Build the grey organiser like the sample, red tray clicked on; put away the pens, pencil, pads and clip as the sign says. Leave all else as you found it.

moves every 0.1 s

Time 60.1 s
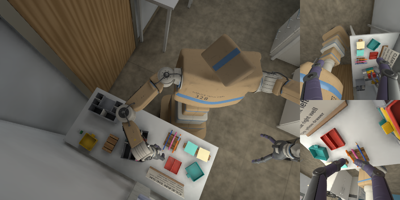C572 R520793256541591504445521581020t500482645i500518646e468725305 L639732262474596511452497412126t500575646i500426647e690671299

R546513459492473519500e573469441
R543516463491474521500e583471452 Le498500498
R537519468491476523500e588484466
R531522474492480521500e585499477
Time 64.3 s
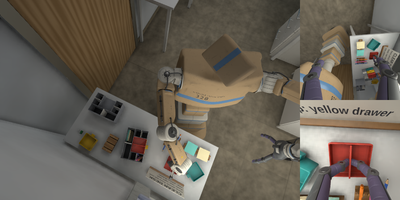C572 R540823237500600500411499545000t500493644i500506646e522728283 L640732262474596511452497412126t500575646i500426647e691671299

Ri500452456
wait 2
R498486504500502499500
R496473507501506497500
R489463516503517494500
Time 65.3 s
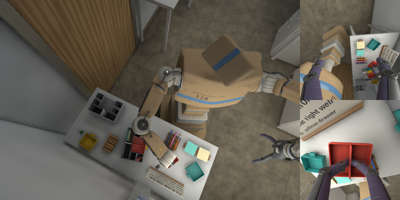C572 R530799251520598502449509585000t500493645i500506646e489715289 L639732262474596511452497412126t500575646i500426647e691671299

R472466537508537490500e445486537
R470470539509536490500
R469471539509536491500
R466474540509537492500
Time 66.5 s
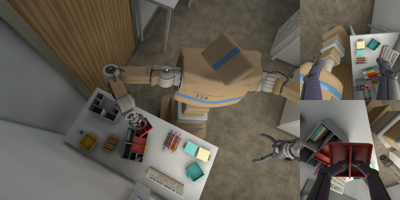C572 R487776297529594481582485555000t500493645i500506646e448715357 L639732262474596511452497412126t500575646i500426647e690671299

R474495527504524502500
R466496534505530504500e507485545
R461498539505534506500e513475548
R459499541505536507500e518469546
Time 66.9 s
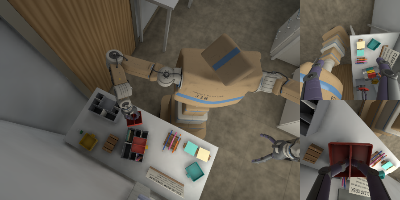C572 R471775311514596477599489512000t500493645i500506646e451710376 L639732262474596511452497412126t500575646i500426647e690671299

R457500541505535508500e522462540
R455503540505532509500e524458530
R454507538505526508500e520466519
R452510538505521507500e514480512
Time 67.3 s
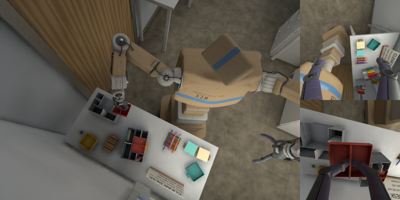C572 R453777326495598482596499471000t500493645i500506646e461694390 L639732262474596511452497412126t500575646i500426647e690671298

R452512536506515504500
R451516534507507500500
R453521529508502496500
R457526522509500493500
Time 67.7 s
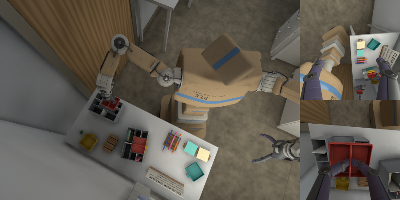C572 R429786341494600494591503458000t500493645i500506646e461693389 L639732262474596511452497412126t500575646i500426647e690671298

R467527516508499493500
R484524508504499496500
R496517503502499499500
R501508501
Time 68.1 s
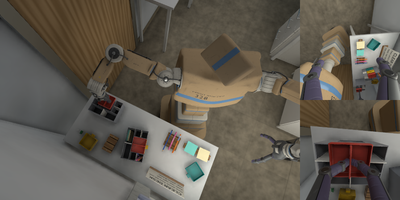C572 R422795345500600500591500459000t500493645i500506646e455698380 L639732262474596511452497412126t500575646i500426647e690671299

R502501501
hold
Rt500534475i500452455
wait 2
R503498499
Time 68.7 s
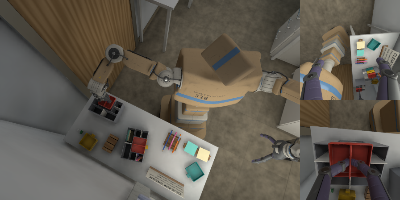C572 R422796345500600500591500459000t500493645i500506646e455698380 L639732262474596511452497412126t500575646i500426647e690671299

hold
hold
hold
R501503498499500500500
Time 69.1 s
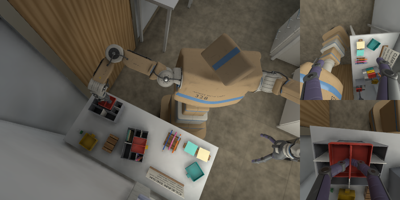C572 R423796344500600500591500459000t500493645i500506646e455698379 L639732262474596511452497412126t500575646i500426647e690671299

R500507497498501500500
R500508498
R500506500499500500500
R501506500
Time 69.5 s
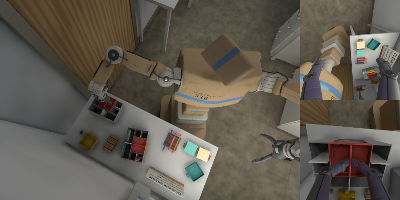C572 R423799343500600499591499458000t500493645i500506646e454700379 L639732262474596511452497412126t500575646i500426647e690671298

R501506500
R500504500
R500500499
hold
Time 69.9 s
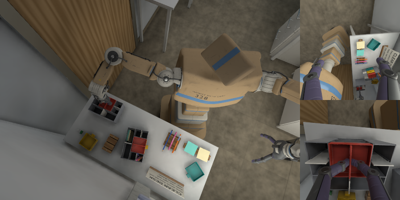C572 R422801342500600498591499459000t500493645i500506646e453701378 L639732262474596511452497412126t500575646i500426647e690671299

hold
R501500500500500499500
R501502500
R501504500
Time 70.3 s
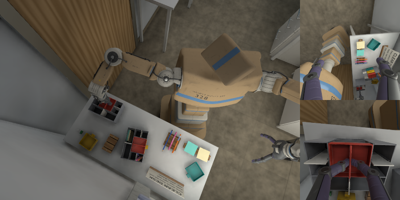C572 R422802342501600499591498458000t500493645i500506646e453701377 L639732262474596511452497412126t500575646i500426647e690671299

R501505500499500500500
R501508500
R501510500
R501511500
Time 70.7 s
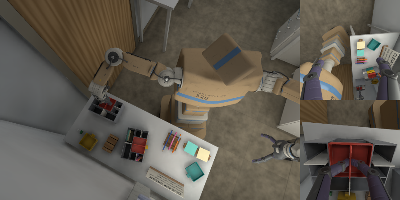C572 R422802342501600498591499458000t500493644i500506645e453702377 L640732262474596511452497412126t500575646i500426647e690671298

R501511500
hold
R501512500
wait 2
R498500501500500500500
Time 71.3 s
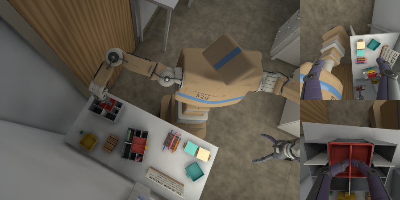C572 R422802342500600498591499458000t500493644i500506645e453702377 L640732262473596511452497412126t500575646i500426647e690671298

hold
hold
hold
hold
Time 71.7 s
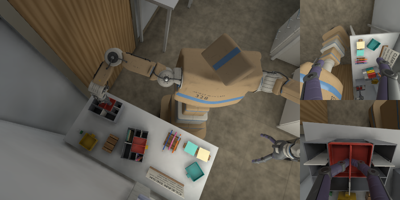C572 R422802342501600498591499458000t500493644i500506645e453702377 L639732262474596511452497412126t500575646i500426647e690671298

R501500501
hold
R501498500
R501495500
Rt500535474i500453456
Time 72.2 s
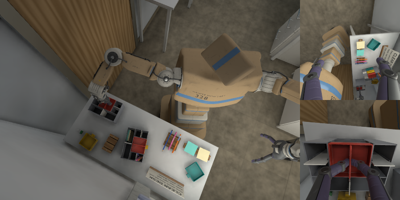C572 R422802342501600498591499458000t500493644i500506645e453701377 L639732262474596511452497412126t500575646i500426647e690671298

hold
hold
R502499502
R501502502
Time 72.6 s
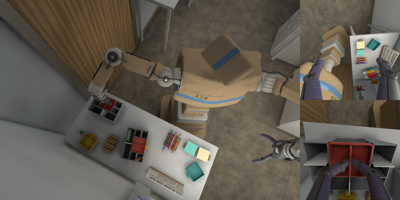C572 R422802342501600498591499458000t500493644i500506645e453701377 L639732262474596511452497412126t500575646i500426647e690671299

R501501501
hold
hold
R501500500500499499500t500519489i500471482
Rt500499500i500499500
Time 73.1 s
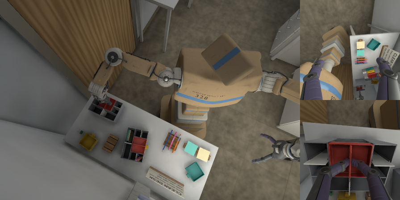C572 R422802342501600498591498458000t500493644i500506645e453701377 L639732262474596511452497412126t500575646i500426647e690671298

Rt500498500i500502500
Rt500496500i500504500
Rt500493500i500508500
Rt500490501i500510501
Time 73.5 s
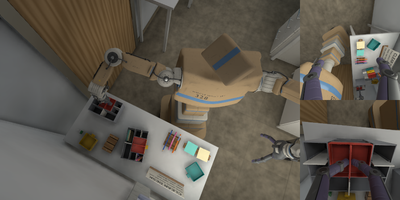C572 R422802342501600498591498459004t500490644i500510645e453702377 L639732262474596511452497412126t500575646i500426647e690671298

Rt500489502i500510501
R501500501t500490503i500509502
R501496501t500491503i500507502
R500488501t500500501i500496499
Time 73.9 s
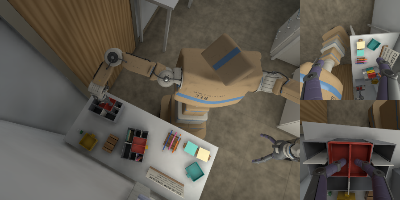C572 R422802342501600498591498459023t500480646i500519646e453701377 L639732262474596511452497412126t500575646i500426647e690671298

R500482501t500515495i500477491
R502481501t500527487i500463479
R503486502t500499501i500502502
Rt500491504i500514506
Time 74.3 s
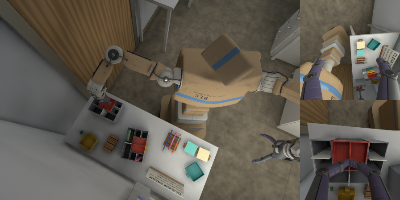C572 R422795342501600498591498459000t500491642i500503641e454698378 L639732262474596511452497412126t500575646i500426647e690671299

Ri500514506
R500499500
Ri500503501
hold
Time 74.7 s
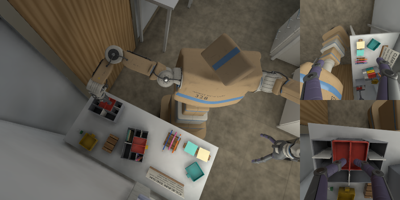C572 R422795342502600498591498459017t500483646i500517646e454698378 L639732262474596511452497412126t500575646i500426647e690671298

R499497496498501500500t500488500i500512500
R494495486497503499500
R487494473495505498500i500510500
R481494462494506498500
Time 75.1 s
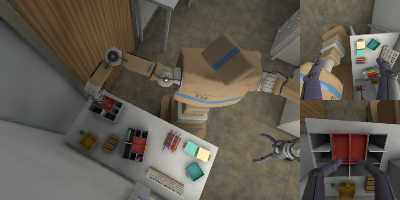C572 R420794338503600495590496456037t500472646i500526647e452700374 L639732262474596511452497412126t500575646i500426647e690671299

R478495454494506499500t500499500
R477497451494505500500
R480499457495504501500
R487501471496503502500
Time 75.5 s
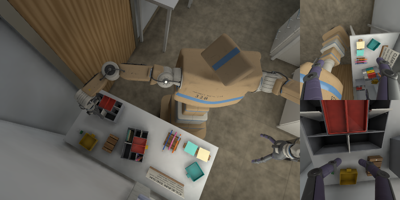C572 R409793316504599486586490450041t500471646i500529647e448711358 L639732262474596511452497412126t500575646i500426647e690671299

R492502481497502503500
R493502484
R493502484498501502500e502516472 Le497500498
R494503480498501502500e503508471
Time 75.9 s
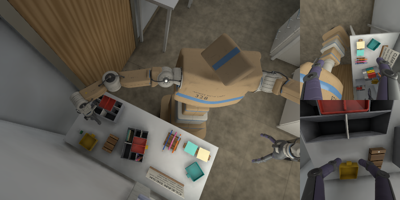C572 R406795308501598483585490448041t500471646i500529647e448719348 L639732262474596511452497412126t500575646i500426647e690671299

R486505469497501506500e505502466
R482512459495501509500e509506460
R480517459494501512500e508511472
R485523468495501512500
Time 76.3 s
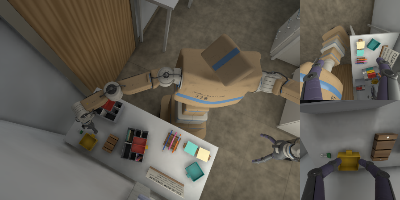C572 R399801292490597477585496448041t500471646i500529647e451722335 L639732262474596511452497412126t500575646i500426647e690671299

R493524484496501508500
R498520494
R500511501
hold
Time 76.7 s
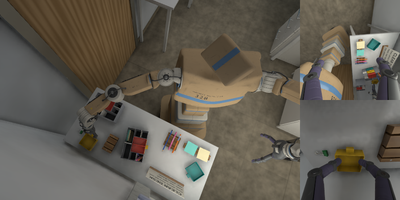C572 R396809288484595474585500447041t500471646i500529647e452727334 L639732262474596511452497412126t500575646i500426647e691671299

hold
hold
hold
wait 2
R503498503
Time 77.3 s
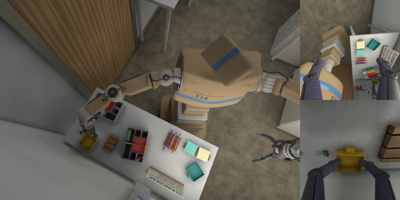C572 R396810288484595473585500447041t500471646i500529647e452727335 L639732262474596511452497412126t500575646i500426647e690671299

hold
hold
hold
R502508501
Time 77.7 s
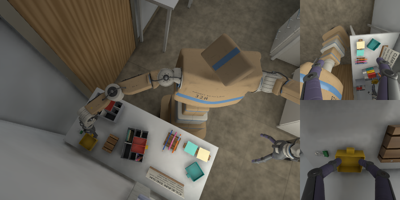C572 R396810288484595473585500447041t500471646i500529647e451727336 L639732262474596511452497412126t500575646i500426647e690671299

R502519501
R502527501
R501527501
R501515501
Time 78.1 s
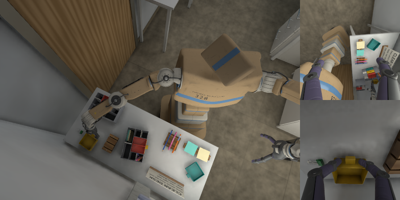C572 R396821288484595473585499447041t500471646i500529647e455734328 L639732262474596511452497412126t500575646i500426647e690671299

R502503500
hold
R502498502
hold
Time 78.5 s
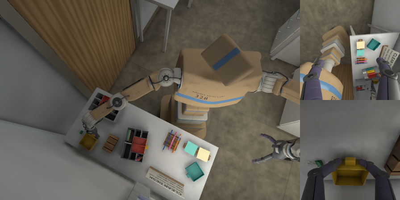C572 R396822288484595473585500447041t500471646i500529647e456735327 L639732262474596511452497412126t500575646i500426647e691671299

hold
hold
hold
Rt500505500i500495500
hold
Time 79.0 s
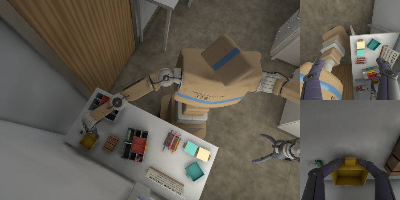C572 R396822288484595473585500447037t500473646i500527647e456735327 L639732262474596511452497412126t500575646i500426647e690671299

Rt500505500i500495500
Rt500505500i500495500
Rt500505500i500495500
Rt500505500i500495500
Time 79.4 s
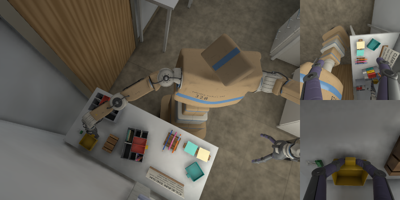C572 R396822288484595473585500447025t500480646i500521647e456735327 L639732262474596511452497412126t500575646i500426647e690671299

Rt500505500i500495500
Rt500507497i500488496
Rt500524488i500464481
Rt500537476i500448460
Rt500541471i500445453
